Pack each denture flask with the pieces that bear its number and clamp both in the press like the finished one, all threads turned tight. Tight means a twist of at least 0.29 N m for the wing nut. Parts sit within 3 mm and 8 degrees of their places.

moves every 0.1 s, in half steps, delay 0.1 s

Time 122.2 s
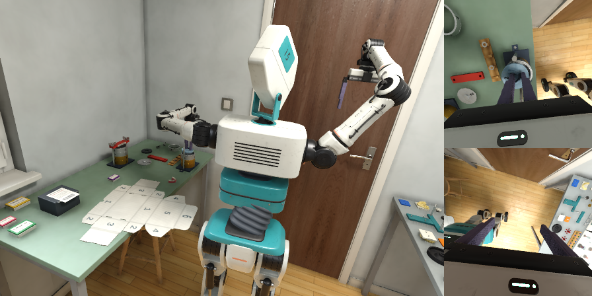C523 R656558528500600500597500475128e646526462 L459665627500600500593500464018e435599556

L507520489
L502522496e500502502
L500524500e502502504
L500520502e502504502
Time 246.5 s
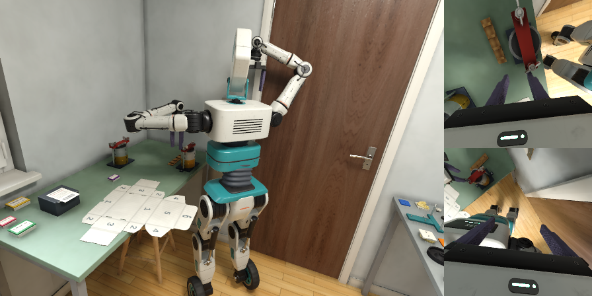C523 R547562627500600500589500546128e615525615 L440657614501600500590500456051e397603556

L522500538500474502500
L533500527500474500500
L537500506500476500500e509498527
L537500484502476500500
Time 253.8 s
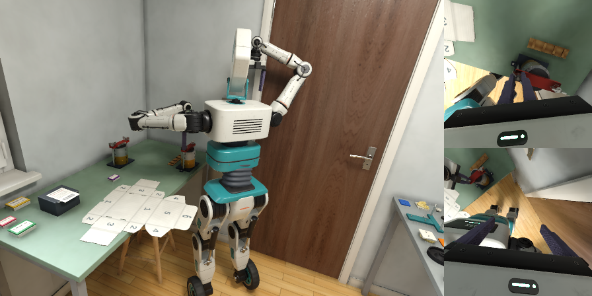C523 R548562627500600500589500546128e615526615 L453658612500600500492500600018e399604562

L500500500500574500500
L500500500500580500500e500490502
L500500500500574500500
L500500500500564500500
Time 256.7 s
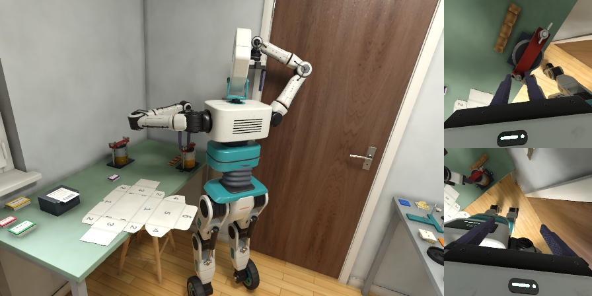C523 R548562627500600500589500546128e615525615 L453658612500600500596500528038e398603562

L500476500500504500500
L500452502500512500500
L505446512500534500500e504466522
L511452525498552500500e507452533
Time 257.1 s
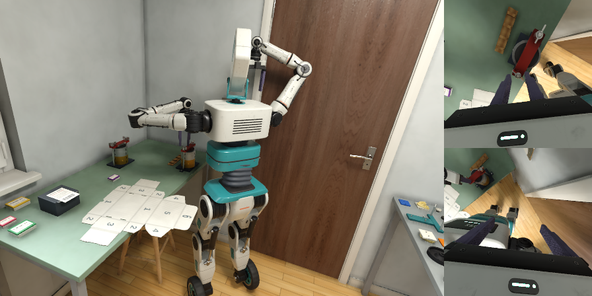C523 R547562627500600500589500546128e615525615 L453649613500600501599500516038e399598564

L516468541498560500500e515466545
L519486552500562500500e521488550
L522500556500564500500e521498548
L522508556500564500500
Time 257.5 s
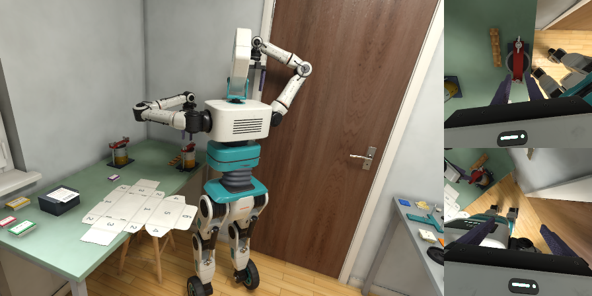C523 R547562627500600500589500546128e615525615 L457645624500600500595500469038e403593575

L522514556502562500500
L522520554502560500500
L519530550502556500500
L517538547502546500500
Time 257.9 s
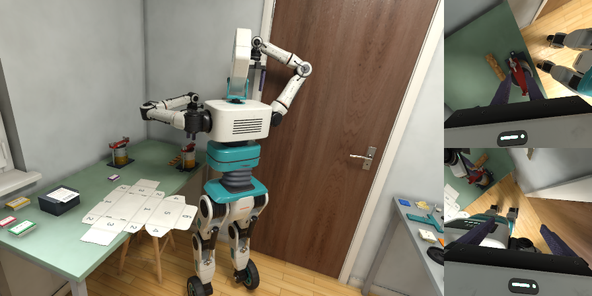C523 R548562627500600500589500546128e615525615 L462650636500600500572500430038e409596585

L513542531500526500500
L508540515
L503524506
L500508502
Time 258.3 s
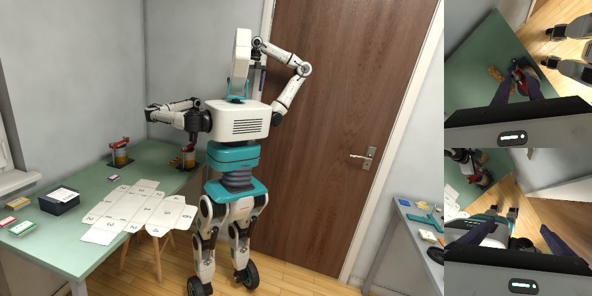C523 R547562627500600500589500546128e615525615 L464657640500600499563500422038e412599588

hold
hold
L500498500502500500472
hold
hold
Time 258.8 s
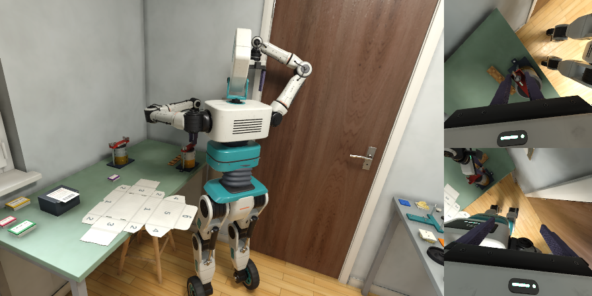C523 R548562627500600500589500546128e615525615 L464657640500600500563500422038e411600587

L500500500
hold
hold
L502500498498506498500
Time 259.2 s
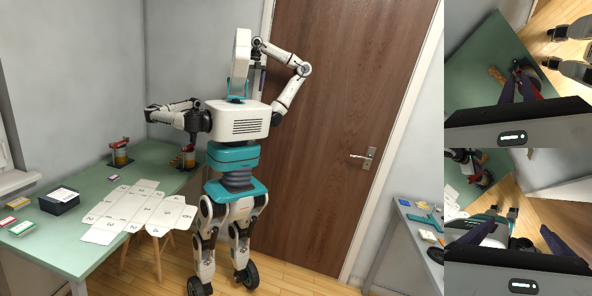C523 R547562627500600500589500546128e615525615 L464657641500600501563501423018e411599587

L502500498498538498500
L502500498500572500500
L502500498500588500500
L502500498500590500500e500490502
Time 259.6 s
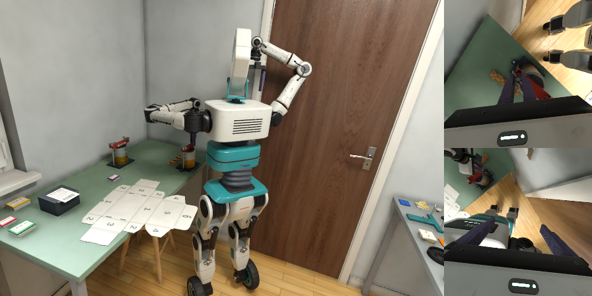C523 R547562627500600500589500546128e615525615 L464657640500600500534500406018e411599587

L502500498500578500500
L502500498500564500500
L502500498500548500500
L502500498500536500500
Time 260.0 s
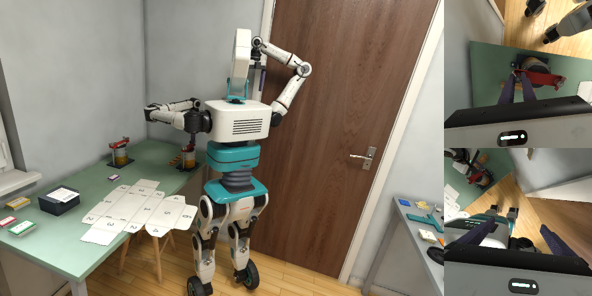C523 R547562627500600500589500546128e615526615 L464657640500600500485500401018e411598587

L502500498500524500500
hold
hold
L502500498498506500520
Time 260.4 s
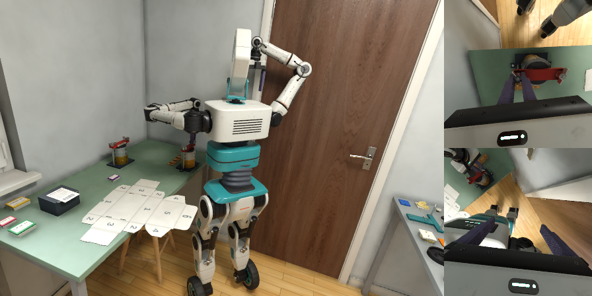C523 R547562627500600500589500546128e615526615 L464657640500600500474500403018e411598587

hold
L502500498500506500500
hold
hold
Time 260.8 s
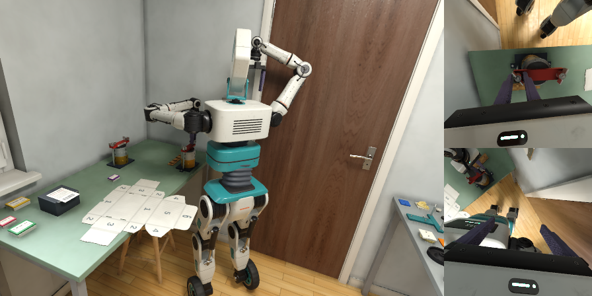C523 R548562627500600500589500546128e615526615 L464657640500600500473500404038e411598587

hold
L500496500
L500474500
L502450498
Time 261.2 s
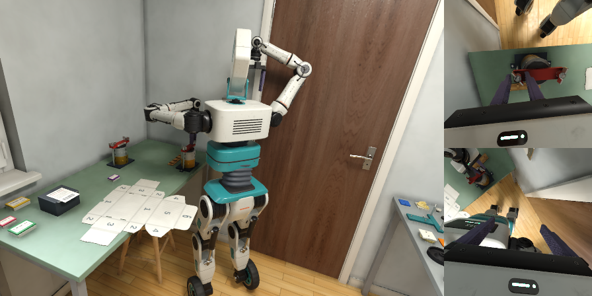C523 R547562627500600500589500546128e615526615 L464657640500600500472500404038e411597587

L511428487
L521416472e500440500
L530418461e500430498
L534428458e504434498
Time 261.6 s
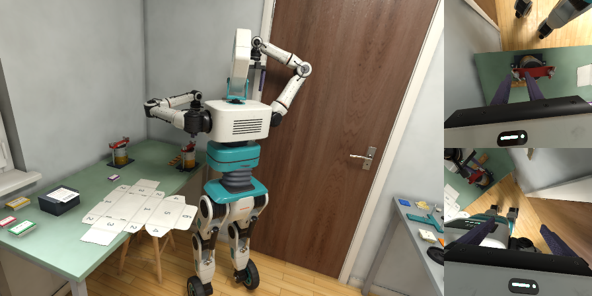C523 R547562627500600500589500546128e615525615 L467640636500600501472501404038e411586588

L530448463e506440495
L523468471e504460496
L512484485
hold
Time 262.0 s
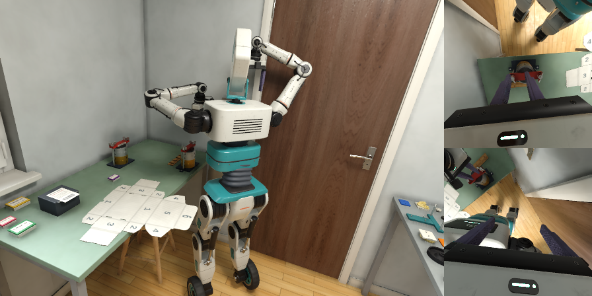C523 R548562627500600500589500546128e615525615 L473630629499600501472500404038e412577587

hold
hold
hold
L500500498
hold
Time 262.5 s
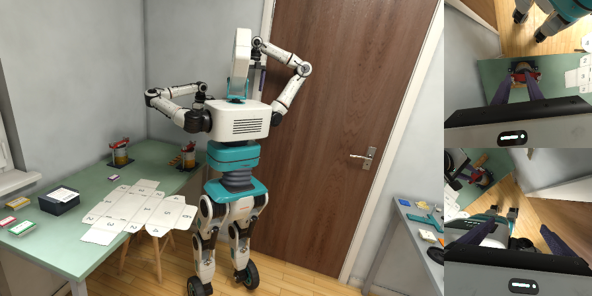C523 R548562627500600500589500546128e615525615 L473630628500600500472500404038e412577587

hold
hold
hold
hold
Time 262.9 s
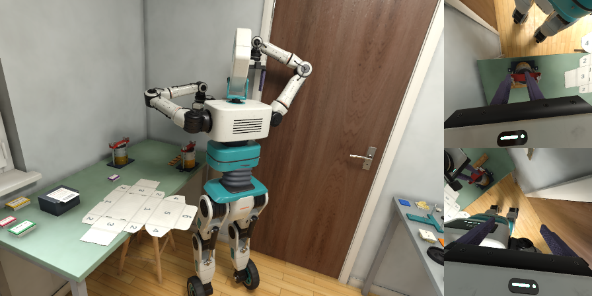C523 R548562627500600500589500546128e615525615 L473630628500600500472500404038e412577587

hold
hold
hold
hold
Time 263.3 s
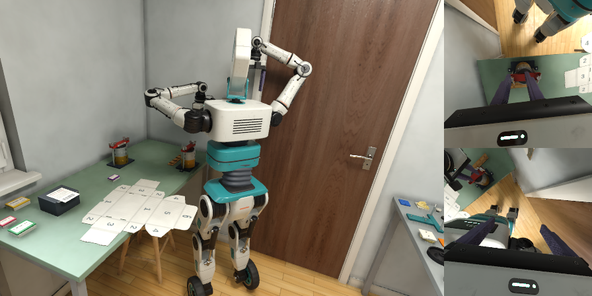C523 R548562627500600500589500546128e615525615 L473630628500600500472500404038e412577587

done
